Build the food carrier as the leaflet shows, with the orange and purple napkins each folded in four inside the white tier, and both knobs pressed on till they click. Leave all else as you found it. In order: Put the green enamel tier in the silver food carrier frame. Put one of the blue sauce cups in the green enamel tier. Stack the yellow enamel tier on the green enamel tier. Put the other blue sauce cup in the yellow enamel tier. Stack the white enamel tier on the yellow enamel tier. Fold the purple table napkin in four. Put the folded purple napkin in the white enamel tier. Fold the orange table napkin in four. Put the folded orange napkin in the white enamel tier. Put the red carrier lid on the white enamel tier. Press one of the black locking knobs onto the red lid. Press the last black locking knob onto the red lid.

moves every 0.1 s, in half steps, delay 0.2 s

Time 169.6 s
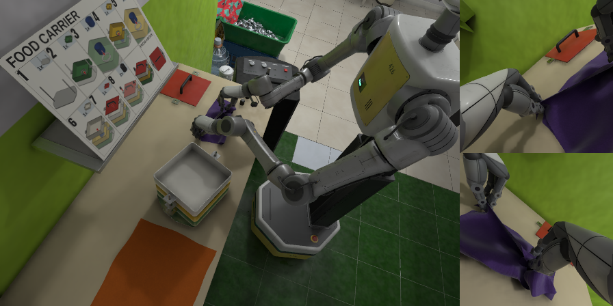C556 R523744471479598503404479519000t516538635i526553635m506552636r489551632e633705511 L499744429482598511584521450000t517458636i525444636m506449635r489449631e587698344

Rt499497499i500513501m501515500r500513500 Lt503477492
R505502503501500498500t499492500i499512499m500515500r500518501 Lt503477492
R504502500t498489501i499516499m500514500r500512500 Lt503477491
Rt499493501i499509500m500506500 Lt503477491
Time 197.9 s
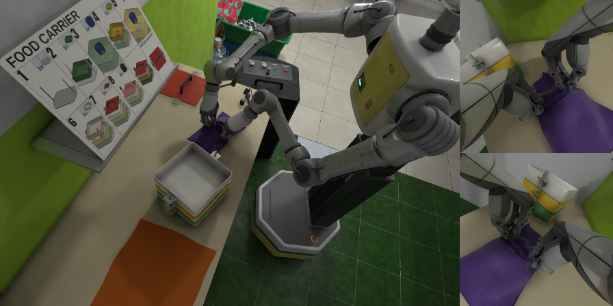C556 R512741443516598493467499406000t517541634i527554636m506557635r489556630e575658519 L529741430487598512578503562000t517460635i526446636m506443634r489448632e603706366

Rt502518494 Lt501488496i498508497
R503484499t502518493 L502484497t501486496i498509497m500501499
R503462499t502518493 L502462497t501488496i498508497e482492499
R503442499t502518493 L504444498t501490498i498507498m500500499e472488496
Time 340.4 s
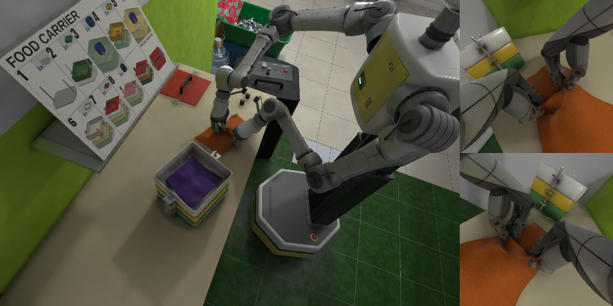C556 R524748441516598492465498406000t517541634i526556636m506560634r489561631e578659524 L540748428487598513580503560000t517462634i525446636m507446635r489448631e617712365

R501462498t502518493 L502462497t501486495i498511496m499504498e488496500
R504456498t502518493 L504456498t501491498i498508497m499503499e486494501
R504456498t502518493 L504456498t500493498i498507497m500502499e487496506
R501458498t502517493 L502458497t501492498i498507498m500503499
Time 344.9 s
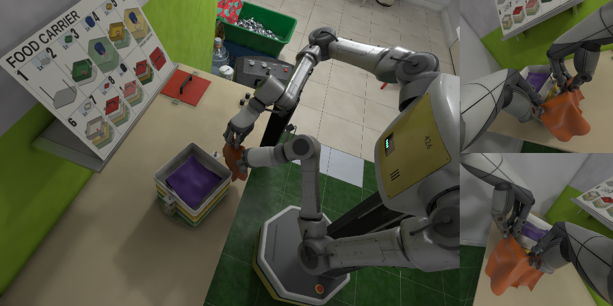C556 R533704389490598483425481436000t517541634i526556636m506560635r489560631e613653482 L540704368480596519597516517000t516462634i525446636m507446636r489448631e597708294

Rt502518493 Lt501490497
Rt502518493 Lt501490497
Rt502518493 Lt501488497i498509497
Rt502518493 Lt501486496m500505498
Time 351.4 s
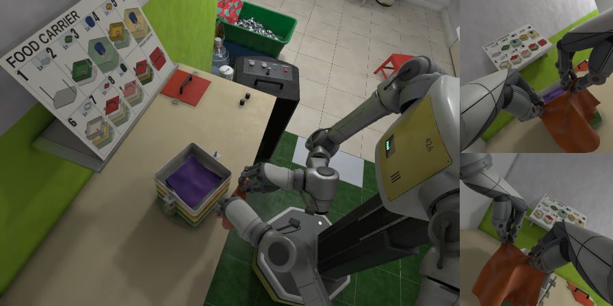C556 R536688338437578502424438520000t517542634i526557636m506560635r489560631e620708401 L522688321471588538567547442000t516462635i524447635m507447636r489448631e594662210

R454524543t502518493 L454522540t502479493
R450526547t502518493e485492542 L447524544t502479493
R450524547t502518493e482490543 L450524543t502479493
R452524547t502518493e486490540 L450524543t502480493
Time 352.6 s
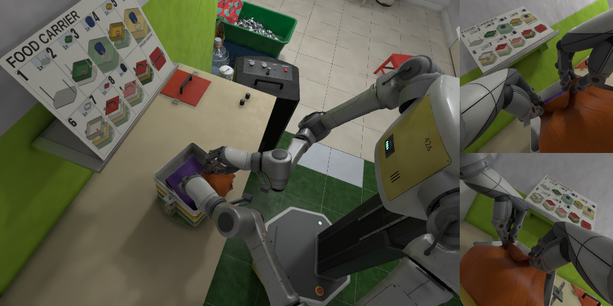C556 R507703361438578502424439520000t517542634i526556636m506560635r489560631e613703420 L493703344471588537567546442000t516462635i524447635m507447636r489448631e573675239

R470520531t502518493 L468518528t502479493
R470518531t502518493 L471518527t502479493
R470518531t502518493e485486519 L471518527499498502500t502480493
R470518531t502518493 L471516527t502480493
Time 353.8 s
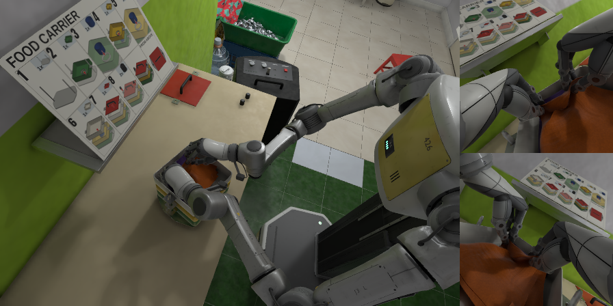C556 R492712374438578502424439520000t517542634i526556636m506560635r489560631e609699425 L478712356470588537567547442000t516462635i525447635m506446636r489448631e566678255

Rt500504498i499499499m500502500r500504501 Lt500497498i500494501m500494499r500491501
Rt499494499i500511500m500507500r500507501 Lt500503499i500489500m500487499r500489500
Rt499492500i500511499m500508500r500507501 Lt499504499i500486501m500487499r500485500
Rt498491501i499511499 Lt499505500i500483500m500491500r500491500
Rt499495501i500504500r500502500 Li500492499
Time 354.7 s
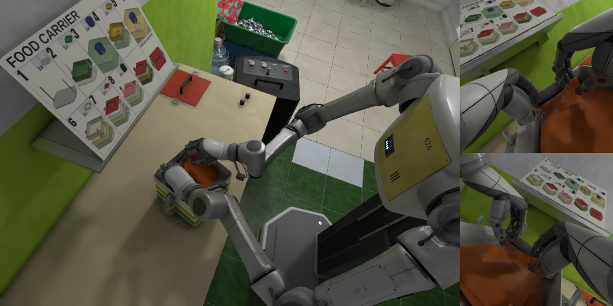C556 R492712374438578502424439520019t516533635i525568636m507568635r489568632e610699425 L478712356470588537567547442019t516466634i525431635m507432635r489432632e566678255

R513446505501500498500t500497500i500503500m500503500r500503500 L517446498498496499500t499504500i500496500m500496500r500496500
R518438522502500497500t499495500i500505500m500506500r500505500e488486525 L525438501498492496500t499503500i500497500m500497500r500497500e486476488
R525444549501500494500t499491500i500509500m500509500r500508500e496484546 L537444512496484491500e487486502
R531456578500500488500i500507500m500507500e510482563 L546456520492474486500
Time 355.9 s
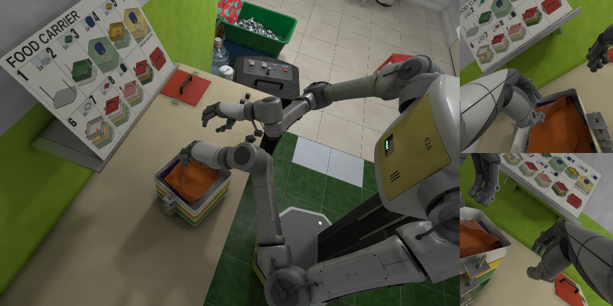C556 R512703411460591505410460518039t514523634i525578636m507578635r489578632e624691458 L500693364480597513594523475029t515472634i525427635m507426635r489426632e560679273

R519518550502500489500 L542488524489472487500
R514512531502500492500 L537490519491476488500
R508504514 L527492513494484490500
L518496508495490493500
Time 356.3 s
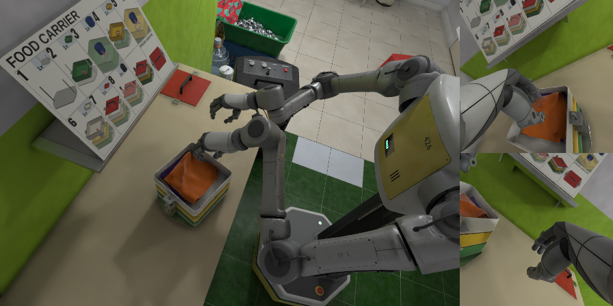C556 R518709425469595506407468518039t514523634i525578636m507578635r489578632e630687466 L509691370487599503599513495029t515472634i525427635m507426635r489426632e559679288

R502498497500502500500 L511498504498494496500
L504498500498498499500
R502498497500500500500
R501496498
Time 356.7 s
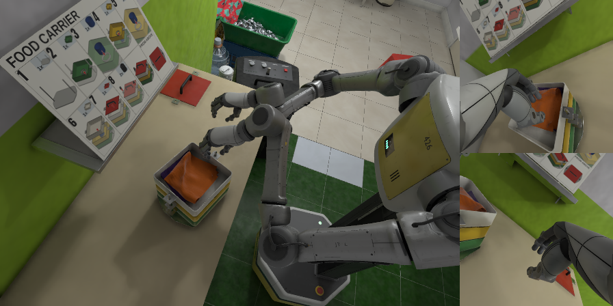C556 R519710426470595506407470519039t514523634i525578636m507578635r489578632e631687466 L513690372492600500600508502029t515472634i525427635m507426635r489426632e559679293

hold
B503498496
B510494488
B520489477
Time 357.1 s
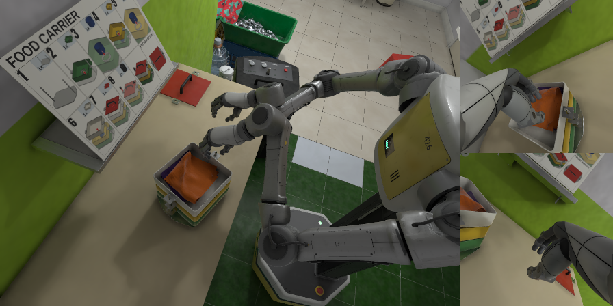C556 R519709426470595506407470519039t514523634i525578636m507578635r489578632e631687466 L513690372492600500600508502029t515472634i525427635m507426635r489426632e558679294

B529484467
L496502507 B536479458
B541476451
B545473446
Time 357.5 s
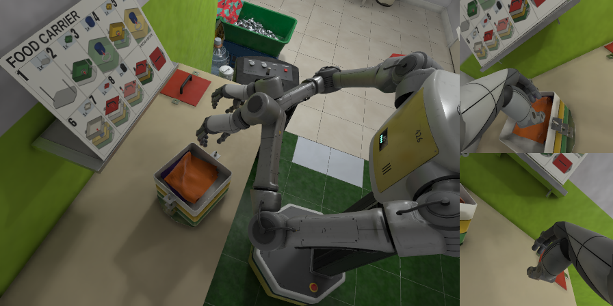C556 R517709449471595509409470528039t514523634i525578636m507578635r489578632e632687478 L506690396492600501599508492029t515472634i525427635m507426635r489426632e544679314

B547471443
B548470441
B547472443
B544474447
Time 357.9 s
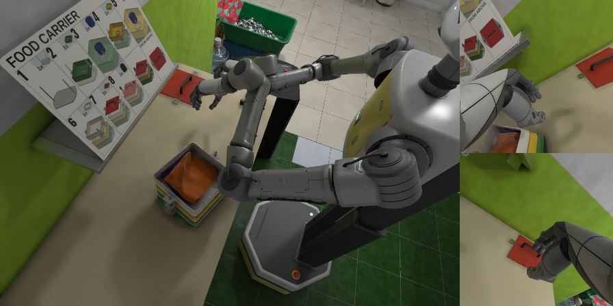C556 R521709485473595513414470541039t514523634i525578636m507578635r489578632e640687499 L501690434492600502597508477029t515472634i525427635m507426635r489426632e524679352

B539477453
B533480461
B525485470
B516490480
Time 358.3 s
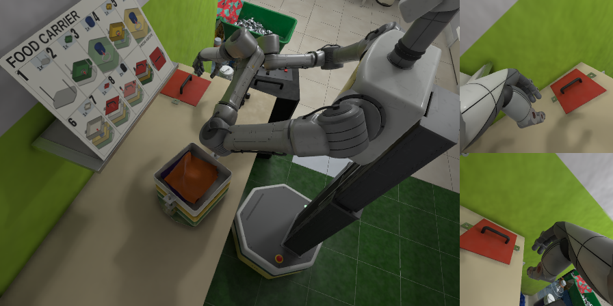C556 R529710522475595517422470554039t514523634i525578636m507578635r489578632e649687515 L502690474493600503592508462029t515472634i525427635m507426635r489426632e513679387

B508496490
hold
R500496493
hold
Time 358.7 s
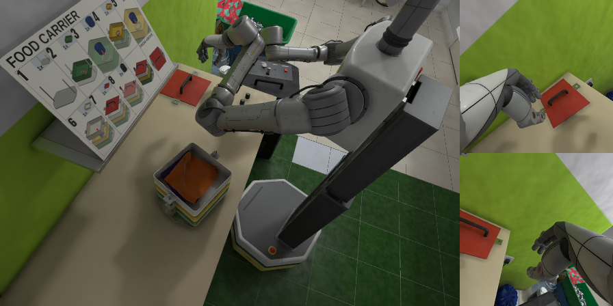C556 R534710533476595518425470558039t514523634i525578636m507578635r489578632e651687519 L504690487492600503590508458029t515472634i525427635m507426635r489426632e511679396

hold
hold
hold
hold
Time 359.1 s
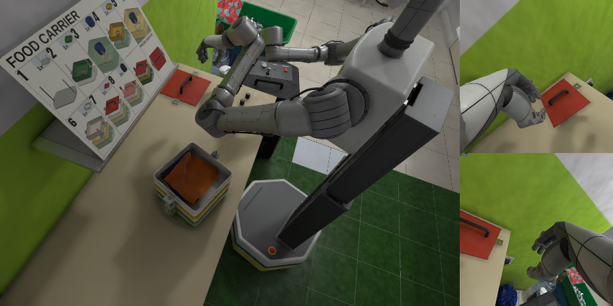C556 R533709533476595519424470558039t514523634i525578636m507578635r489578632e651687519 L504690486493600503590508458029t515472634i525427635m507426635r489426632e511679396

hold
L485520505
L469546521
L457564531
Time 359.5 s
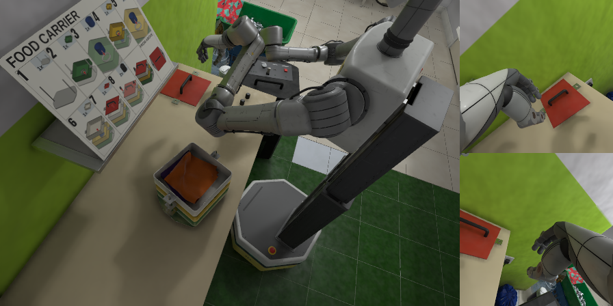C556 R534709533476595519424470558039t514523634i525578636m507578635r489578632e651687519 L503690487493600503590508458029t515472634i525427635m507426635r489426632e511679396

L448574535
L444576537e502496508
L443576539e503494515
L446578538503500502500e509496521
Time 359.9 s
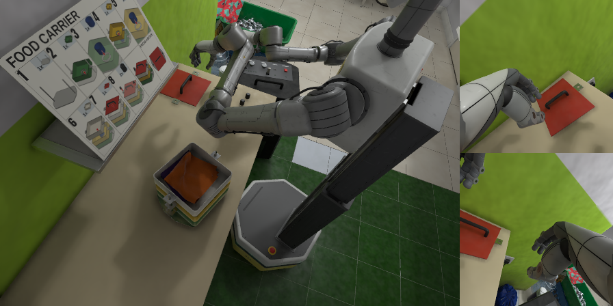C556 R533710533476595519424470558039t514523634i525578636m507578635r489578632e651687519 L493706494493600502590507458029t515472634i525427635m507426635r489426632e511679397

L448578535e514496524
L455570527e516496525
L465560521e517498526
L474544513e513498521
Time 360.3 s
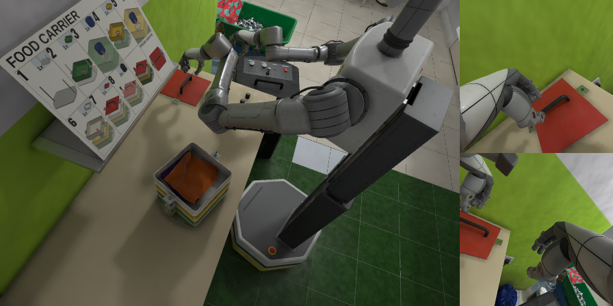C556 R533709533476595519424470558039t514523634i525578636m507578635r489578632e651687519 L481723503493600502590508458029t515472634i525427635m507426635r489426632e514678402

L487526506
L493512500
hold
hold
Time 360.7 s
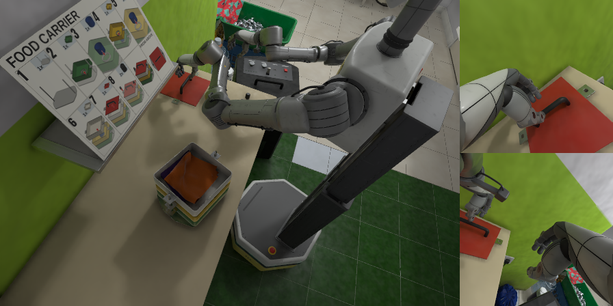C556 R533709533476595519424470558039t514523634i525578636m507578635r489578632e651687519 L476732506492600503590508458029t515472634i525427635m507426635r489426632e516678405

L502498497
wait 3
L501498498
hold
hold
L502496497
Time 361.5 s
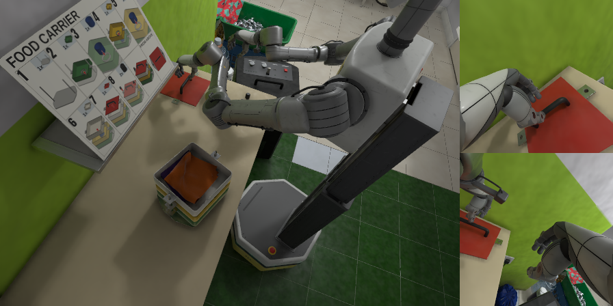C556 R533709533476595519424470558039t514523634i525578636m507578635r489578632e651687519 L476732506492600504590509458029t515472634i525427635m507426635r489426632e516678405

hold
L502510497
L502534497500498500500
L501544498
L501534498
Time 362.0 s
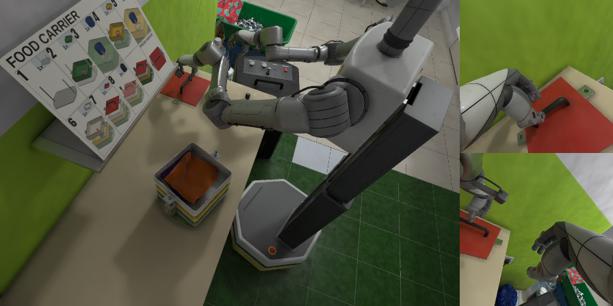C556 R533709533476595519424470558039t514523634i525578636m507578635r489578632e651687519 L476734506492600504590509458029t515472634i525427635m507426635r489426632e517679405

L500520496
L500508496503500499500
hold
hold
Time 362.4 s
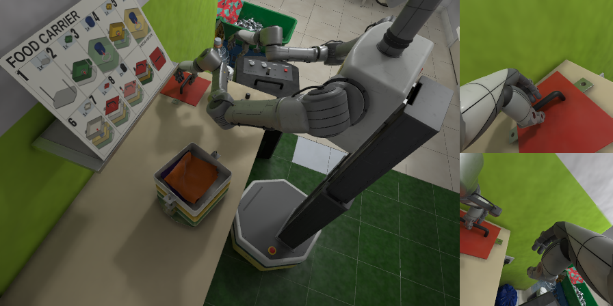C556 R533710533476595519424470558039t514523634i525578636m507578635r489578632e651687519 L476741506492600503591509459029t515472634i525427635m507426635r489426632e520680406

Lt500497500i500502500m500503500r500504500
Lt501496500i500504500m500505500r500506500
Lt501496500
Lt501496500i500504500m500505500r500506500
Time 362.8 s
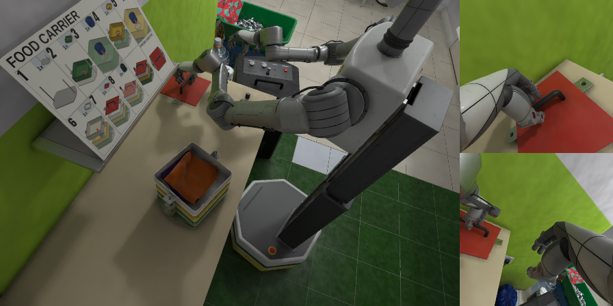C556 R533709533476595519424470558039t514523634i525578636m507578635r489578632e651687519 L476741506492600504591509459027t515471634i525428635m507428635r489428632e520680406

Li500504500m500505500r500506500
Lt500497500i500504500m500505500r500506500
Lt500497500i500504500m500505500r500506500
Lt501497500i500504500m500505500r500506500
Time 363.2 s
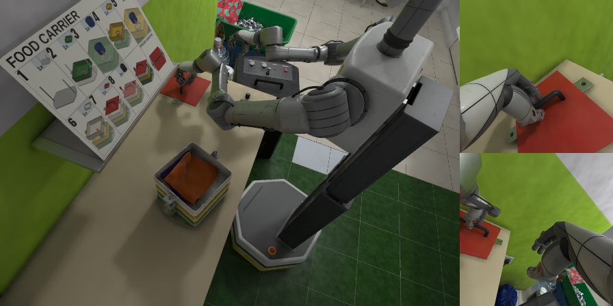C556 R533709533476595519424470558039t514523634i525578636m507578635r489578632e651687519 L476741506492600504591509459017t516466634i525433635m507434635r489436632e520680406

Lt501497500i500504500m500505500r500501499
Lt500501500i500504500m500501500r500500499
Lt500498500i500501500m500501500r500502499
Lt501490497i499503498m500503498r500501500
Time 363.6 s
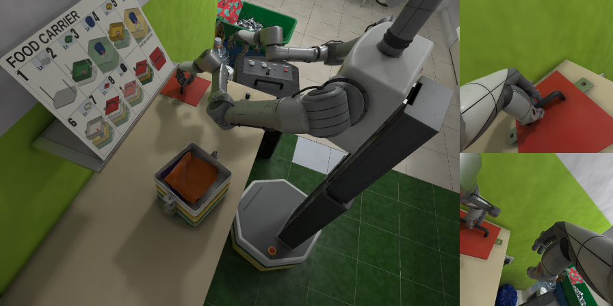C556 R533709533476595519424470558039t514523634i525578636m507578635r489578632e651687519 L476741506492600504591509459011t516465634i525437635m507439636r489440632e520680406

Lt502482495i499507497m500505498r500502499
Lt502479492i498510496m500506497r500503499
L501488498t502480493
L501474498t502481493m499507497
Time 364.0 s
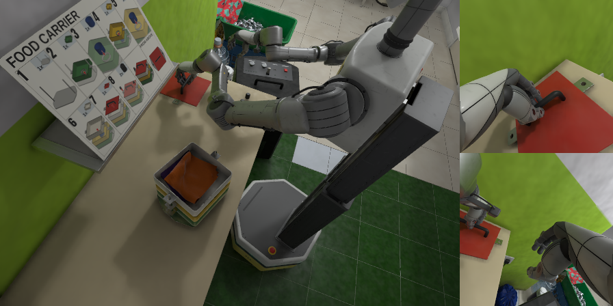C556 R533709533476595519424470558039t514523634i525578636m507578635r489578632e651687519 L476741506492600504591509459009t516463634i525438635m507439636r489440631e520680406

L501466498t502481494
L502466497t502481494r500503499
L500476496t502481493i499511496
L499488497t501481493
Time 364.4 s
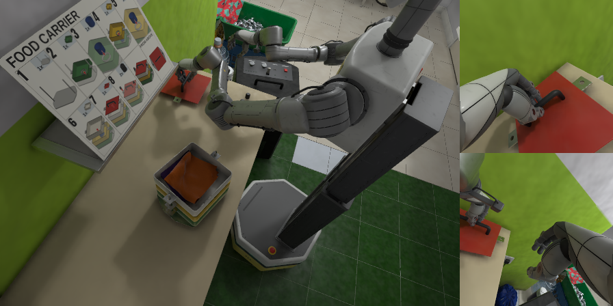C556 R533709533476595519424470558039t514523634i525578636m507578635r489578632e651687519 L477736506492600504591509459009t516463634i524437635m506439635r489441631e518680405

Lt501481493r500503499
Lt501481493
Lt501481493
R502486497 L509484492500504500500t501481493
R502468497 L522466485500510500500t501481493e480498479
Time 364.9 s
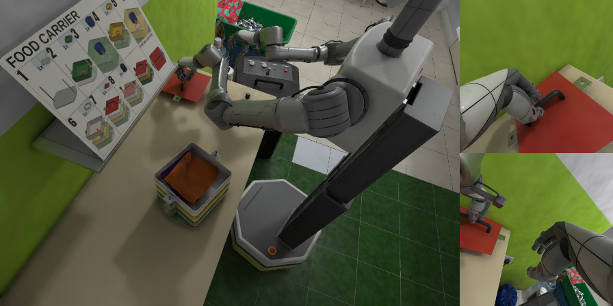C556 R533710533476595519424470558039t514523634i525578636m507578635r489578632e651687519 L476735506492600504591509459009t516463634i525438635m506439635r489441631e518679405

R499448497 L534446478500518500500t501481493e470496464
R501434498 L542430471500524500500t501481493e466496455
R502434497 L544420468500528500500t501481493e463490456
R502442497 L542414467498532499500t501481493
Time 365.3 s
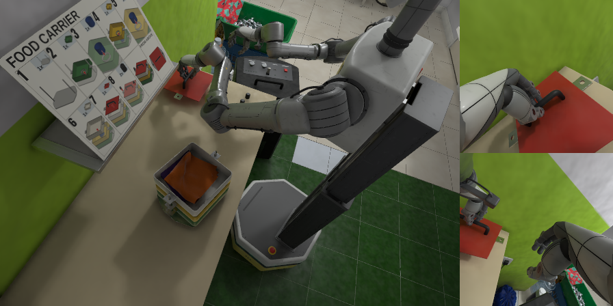C556 R533702533476595519424469558039t514523634i525578636m507578635r489578632e650684522 L482726503492600505586509450009t516463634i525438635m506439635r489441631e512679397

R501456498 L540412467498534499500t501481493
R501470498 L537410468499534497500t501481493
R502482497 L533410466499534497500t501481493e458464469
L533412466498534499500t501481493e459458472
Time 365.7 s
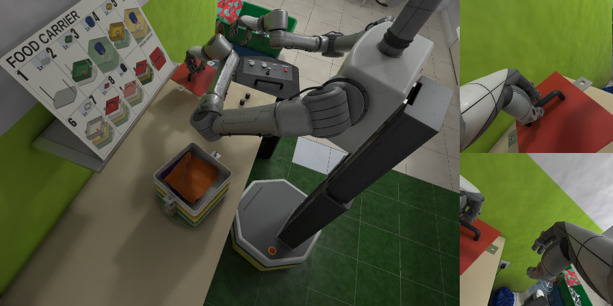C556 R534691533476595519425470558039t514523634i525578636m507578635r489578632e647680526 L491708497493600506572509431009t516464634i525438635m506439635r489441631e504676387

L531420470498530499500t501481494i499510497e465462477
L527430474499524497500t500481494e472466484
L519446479499518497500t500481493
L513462485498514499500t500480493
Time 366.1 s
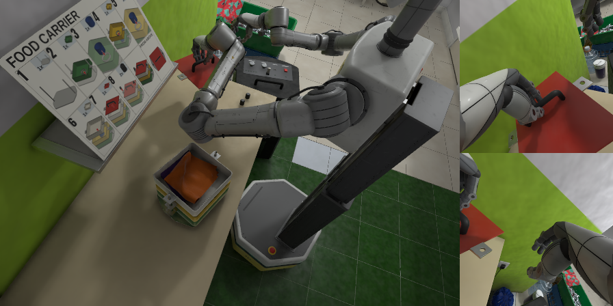C556 R534689533476595519424470558039t514523634i525578636m507578635r489578632e647680526 L498691490495600507554509416009t516464634i525438635m506439635r489441631e496668381

L508478491t500480493
L503488495500502500500t500480493r500504498
Lt500480493
Lt500480493
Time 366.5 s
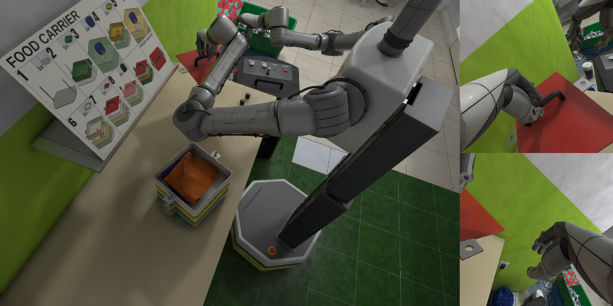C556 R534689533476595519424470558039t514523634i525578636m507578635r489578632e647679526 L500685488496600507547508412009t516464634i525438635m506439635r489441631e494666380

Lt500480493r500503499
Lt500480493 B498501503
Lt500480493 B491506511
R500496496 Lt500480493 B481512524
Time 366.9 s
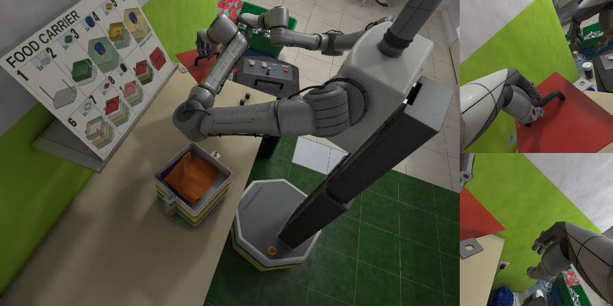C556 R534689533476595519424470558039t514523634i525578636m507578635r489578632e647679526 L500685488496600507547508412009t516464634i525438635m506440635r488441631e494666379

Lt500480493 B472518536
Lt500480493m500506497 B464523546
Lt500480493i498510496 B456528555
Lt500480493 B450530562
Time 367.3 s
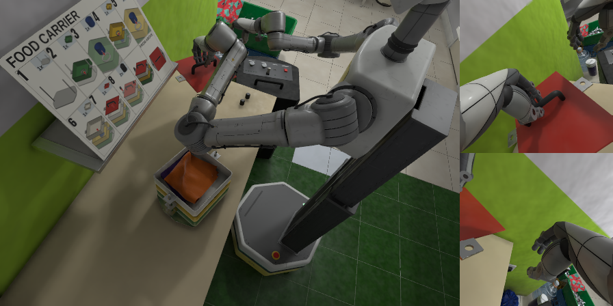C556 R526690514474595516420470551039t514523634i525578636m507578635r489578632e637679514 L496685466496600506554508416009t516464634i525438635m506440635r488441631e501666352

Lt500480493 B447532567
L504496500t500480493 B446532568
Lt500480493 B446532568
Lt500480493 B447531566
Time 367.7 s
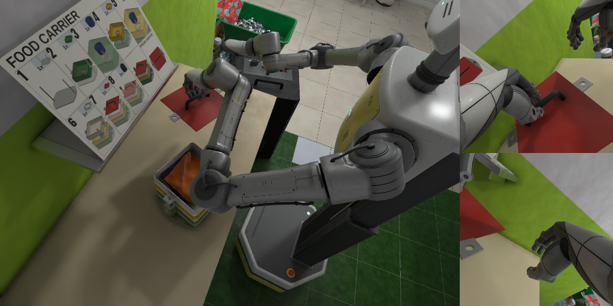C556 R514689467472595511411470535039t514523634i525578636m507578635r489578632e624679489 L495684415495600506569508428009t516464634i525438635m507440635r488441631e522666304

Lt500480493 B451530561
Lt500480493 B458526553
Lt500480493 B466522545
Lt500480493 B474516534
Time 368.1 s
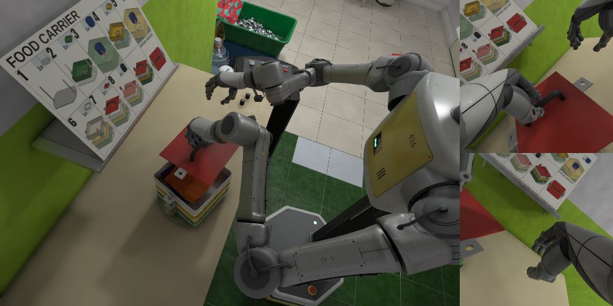C556 R512689419470595506406470517039t514523634i525578636m507578635r489578632e615679463 L503684364494600505582508443009t516464634i525438635m507440635r488441631e551666262

Lt500480493 B483511522
Lt499481493 B493505510
Lt499481493
Lt499480493
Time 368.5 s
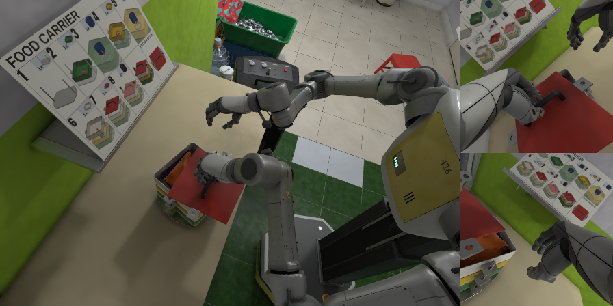C556 R514689398470595503405470508039t514523634i525578636m507578635r489578632e613679453 L511684341493600504587508451009t516464634i525438635m507440635r488441631e563666248

Lt499480493
Lt499480493
Lt499480493
Lt499481493
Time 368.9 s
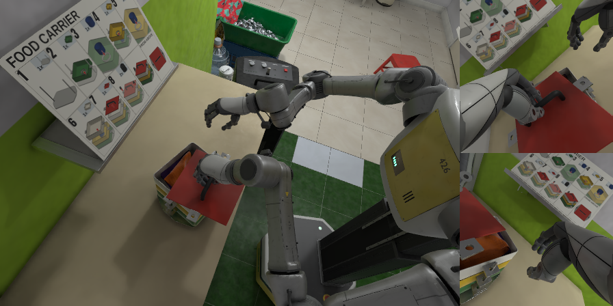C556 R513690399470595503405470508039t514523634i525578636m507578635r489578632e613679453 L510685343493600504587508451009t516464634i525438635m507440635r488441631e563666248

Lt499481493
Lt499480493
Lt499480493
L502496501t499481493
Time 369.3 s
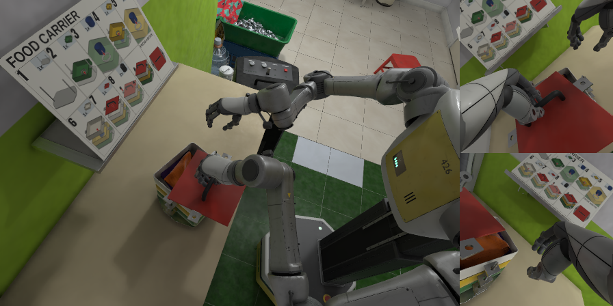C556 R514689398470595503405470508039t514523634i525578636m507578635r489578632e613679453 L510685342493600504587508451009t516464634i525438635m507440635r488441631e563666248

L490496513500506500500t499481493
L475500532500514500500t499481494
L460512549500522500500t499481494
L455524557500526500500t499480494
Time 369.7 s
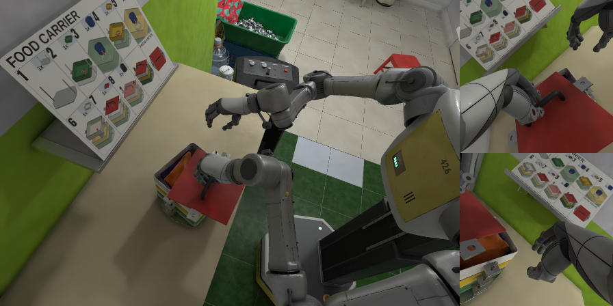C556 R514689398470595503405470508039t514523634i525578636m507578635r489578632e613679453 L508685345494600504585508448009t516464634i525438635m507440635r488441631e561664251

L461530551502524501500t499480493
L470528540502520501500t499480493m500505498
L482520524501514503500t499480493
L490512513501510503500t499480493
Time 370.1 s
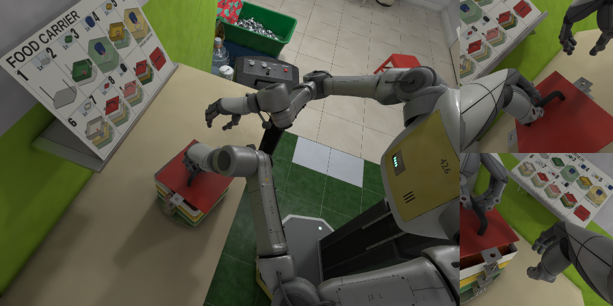C556 R514689399470595503405470508039t514523634i525578636m507578635r489578632e613679453 L499691356495600505574507434009t516464634i525438635m507440635r488441631e558662260

L497506505t499480493r501504498
Lt499480493
L503496499502500501500t498480493
Lt498480493r500503499
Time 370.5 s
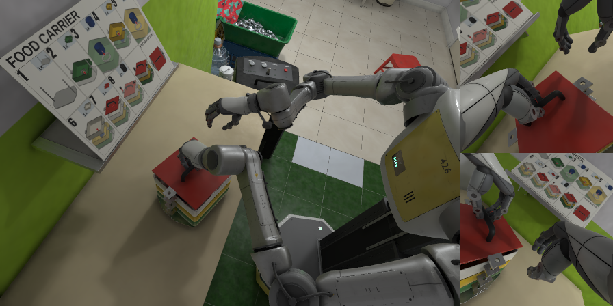C556 R514689398470595503405470508039t514523634i525578636m507578635r489578632e613679453 L496694360495600505570507429009t516464634i525438635m507439636r489441631e558661262

L502496497t498480493
L502500497501498498500t498480493
L500506496t498480493
L501512498499498497500t498480493
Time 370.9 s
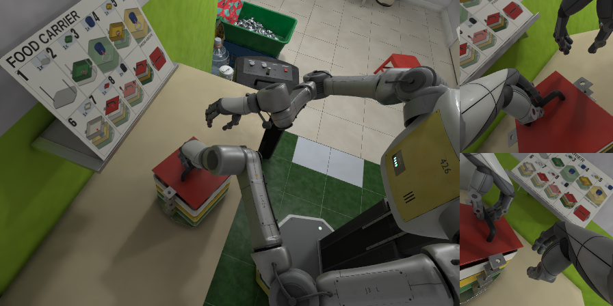C556 R514689398470595503405470508039t514523634i525578636m507578635r489578632e613679453 L496694360494600505570508429009t516464634i525438635m507439636r489441631e558662262

L503516499t498480493
L504520498t498480493
L502520497t498480493
L502510497t498480493
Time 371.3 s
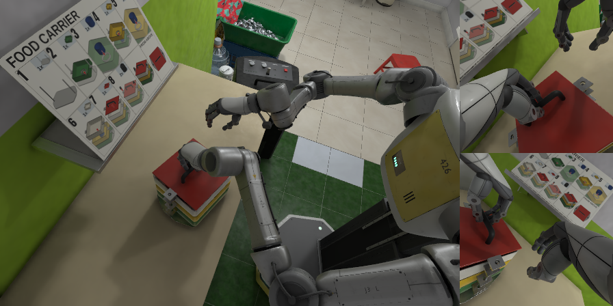C556 R514689398470595503405470508039t514523634i525578636m507578635r489578632e613679453 L496698360496600505571506430009t516464634i525438635m507439636r489441631e559664263

Lt498480493
Lt498480493
Lt498480493
Lt498480493
